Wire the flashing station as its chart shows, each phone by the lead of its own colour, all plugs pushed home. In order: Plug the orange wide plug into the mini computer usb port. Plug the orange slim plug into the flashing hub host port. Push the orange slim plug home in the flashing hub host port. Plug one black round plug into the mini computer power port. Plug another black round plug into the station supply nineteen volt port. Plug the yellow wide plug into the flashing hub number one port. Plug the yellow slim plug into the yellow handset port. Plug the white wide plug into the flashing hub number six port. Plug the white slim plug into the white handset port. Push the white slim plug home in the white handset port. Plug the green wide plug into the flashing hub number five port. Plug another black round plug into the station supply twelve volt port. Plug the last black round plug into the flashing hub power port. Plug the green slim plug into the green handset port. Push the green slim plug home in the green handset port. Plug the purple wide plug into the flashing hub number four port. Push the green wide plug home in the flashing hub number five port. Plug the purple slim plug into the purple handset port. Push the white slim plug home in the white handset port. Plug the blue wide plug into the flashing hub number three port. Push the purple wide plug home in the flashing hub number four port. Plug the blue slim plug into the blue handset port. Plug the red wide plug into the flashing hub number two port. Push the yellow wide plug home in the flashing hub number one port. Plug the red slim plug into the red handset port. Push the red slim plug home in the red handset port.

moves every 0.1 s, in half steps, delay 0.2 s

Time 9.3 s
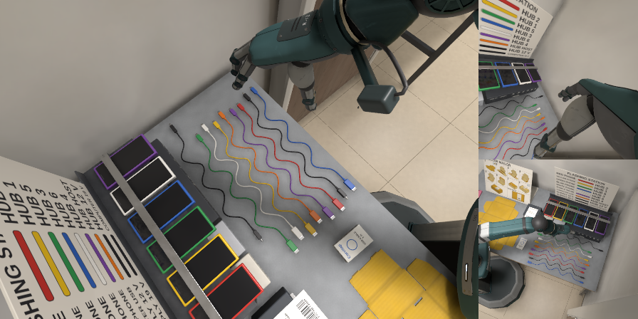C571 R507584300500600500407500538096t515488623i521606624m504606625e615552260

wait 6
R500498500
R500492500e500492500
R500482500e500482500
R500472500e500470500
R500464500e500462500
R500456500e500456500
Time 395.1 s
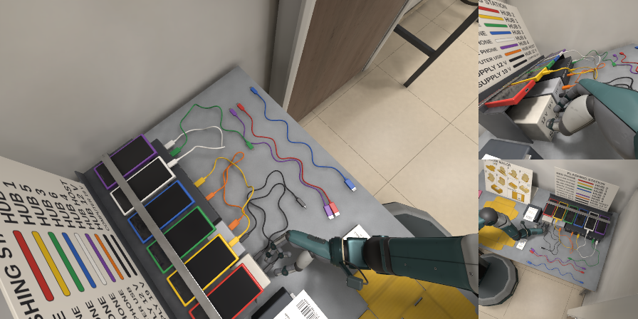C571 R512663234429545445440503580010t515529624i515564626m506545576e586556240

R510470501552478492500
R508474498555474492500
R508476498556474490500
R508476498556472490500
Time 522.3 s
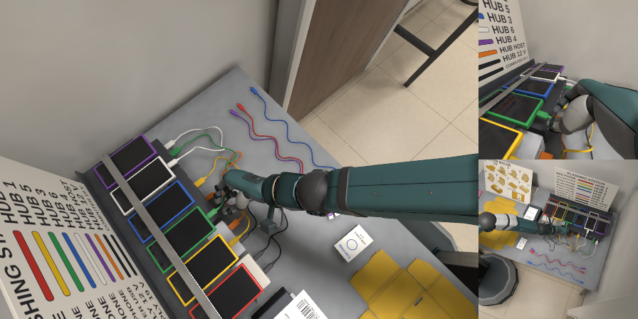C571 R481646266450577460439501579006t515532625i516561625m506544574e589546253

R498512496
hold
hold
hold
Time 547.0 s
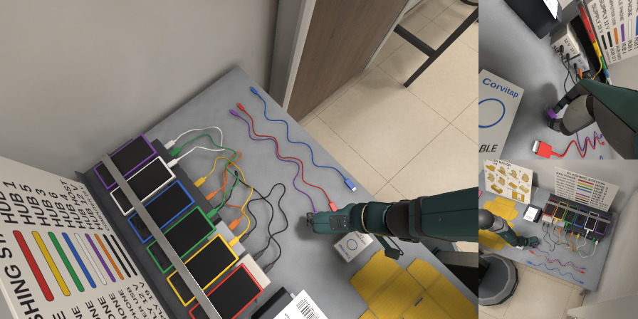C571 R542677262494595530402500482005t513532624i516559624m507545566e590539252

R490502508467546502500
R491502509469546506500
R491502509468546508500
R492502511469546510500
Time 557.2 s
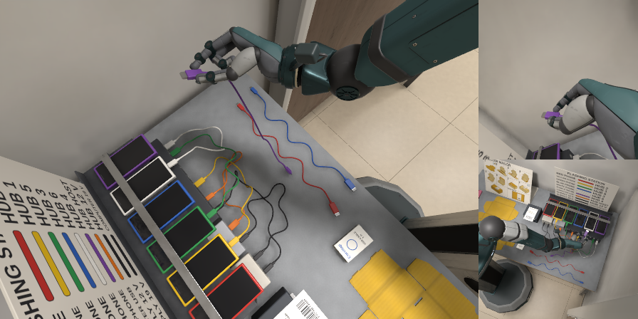C571 R476588315409524467466500594003t516535623i516561626m506545562e580505290

B548500500
B536500500
B518500500
hold
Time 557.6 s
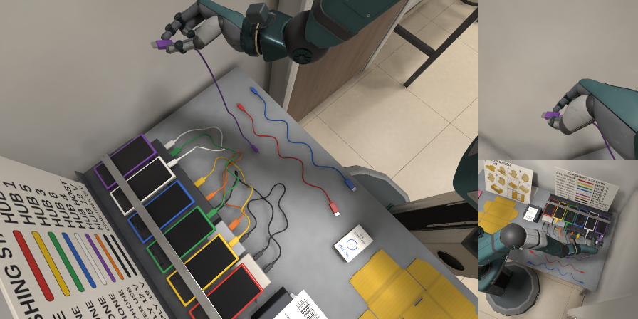C571 R461589332409524467466501594003t516535623i516562626m506545562e567505306

hold
hold
hold
hold
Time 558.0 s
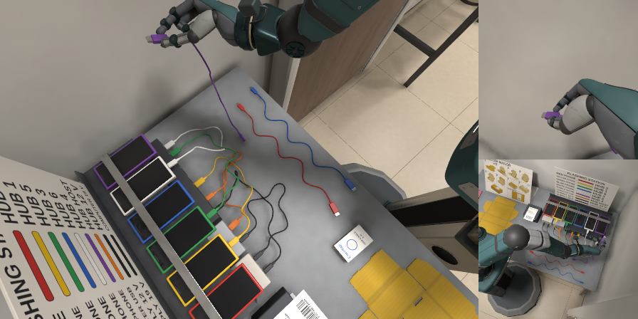C571 R460588333409524467466500594003t516535623i516562626m506545562e564505310

hold
hold
R500500500
hold
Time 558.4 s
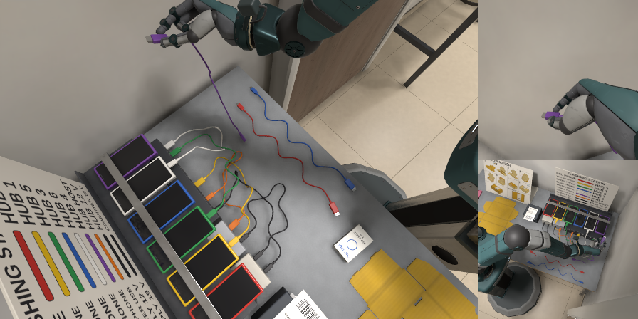C571 R460589333409524467466501594003t516535623i516562626m506545562e564505310

hold
hold
R500534496503498494500
R500568491508496486500
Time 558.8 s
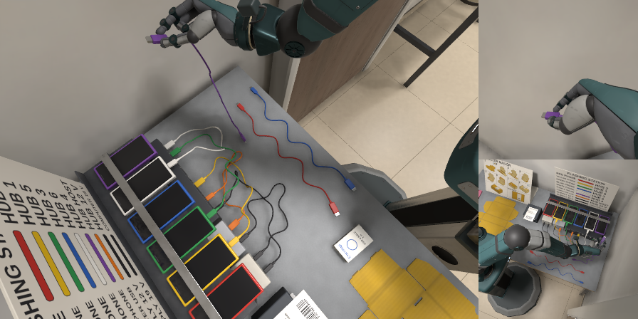C571 R460589333409524467466501594003t516535623i516562626m506545562e564505310

R499586487511494483500
R499584487510494481500
R499582487508494482500
R499584487508494482500
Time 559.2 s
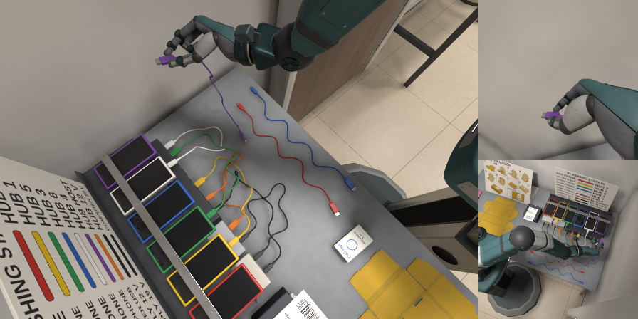C571 R460602331413534466463499593003t516535623i516562626m506545562e560510310

R498584488511492483500
R500586488511492483500
R500586488509492484500
R499582487507492484500
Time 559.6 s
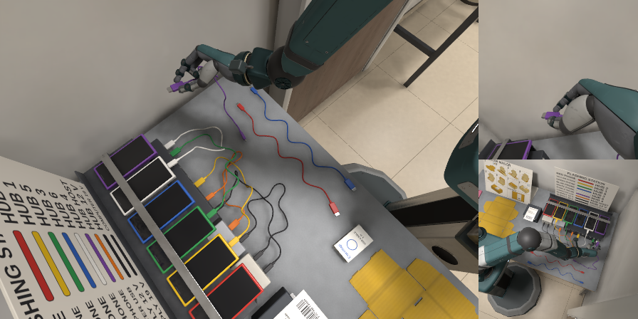C571 R460618329419546464459498591003t516535623i516562626m506545562e554519311

R497578486507492487500
R495574487506494490500
R493568488
R492564486501496497500
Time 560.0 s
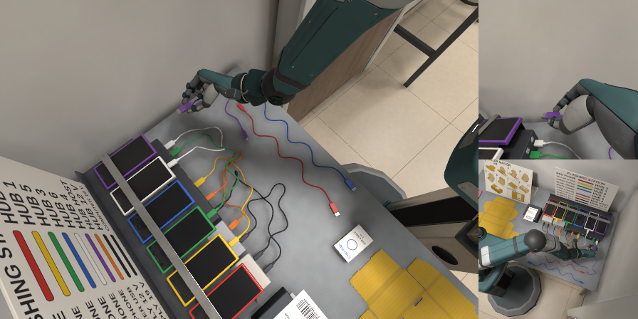C571 R459637326427557463453497588003t515535623i516562626m506545562e549529311

R492564486
R491564484500496500500
R492564477500496500500
R493562467500494500500
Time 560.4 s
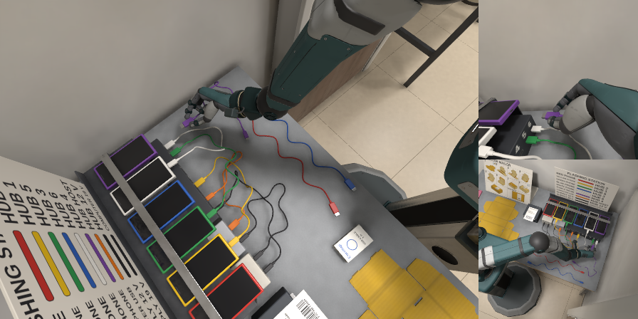C571 R458651323429559462451497587003t515535623i516562626m506545562e545541310

R495556450500492500500t500508498i501492498
R496548438500490500500t500507498i501493498
R492536448500490500500
R489526467t501506498i501491497
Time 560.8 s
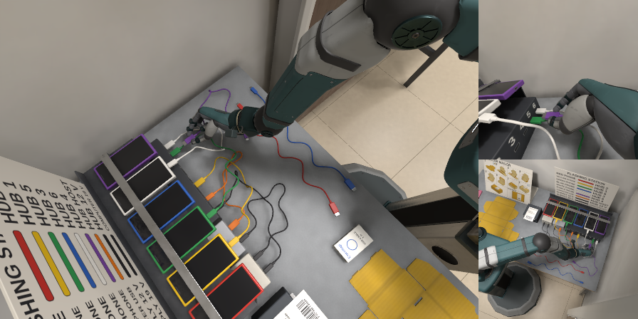C571 R456663314431559458446497584003t515535623i516562626m506545562e542553307

R485518481500496500500
R484516484
R490510490500498500500
R495504496
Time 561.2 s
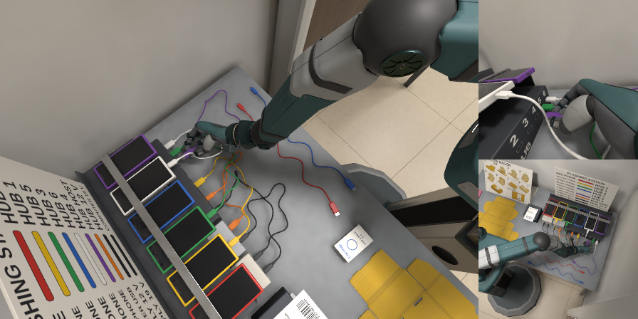C571 R454669307433559455443497582004t515534624i516561625m506545562e541559303

hold
hold
hold
hold
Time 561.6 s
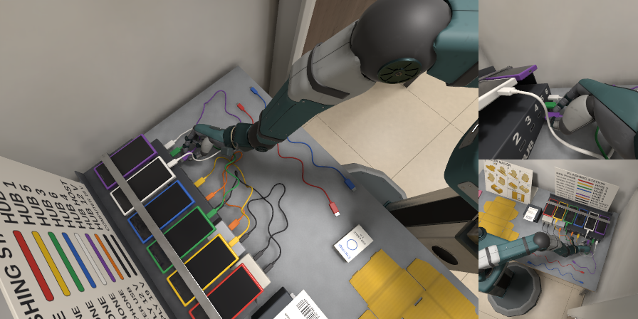C571 R453670306433559455442497582004t515534624i516561625m506545562e541561303

hold
R497500499503500505500
R495502498503498510500
R494504497504498511500
R494504497503498510500
R494502497
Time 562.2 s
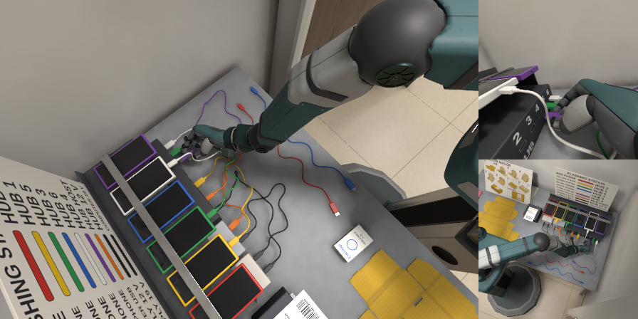C571 R452670306431557455442494581004t515534624i516561625m506545562e541563302

R494500497
R496500497
R498500496
R499500498501500502500
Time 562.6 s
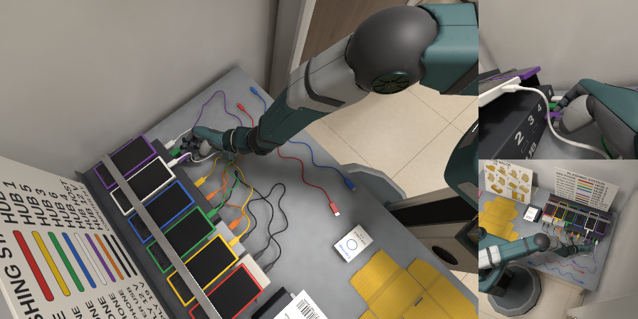C571 R451670305430555455442491581004t515534624i516561625m506545562e541566302

hold
R498500501500500500500i501491497
Ri501492498
hold
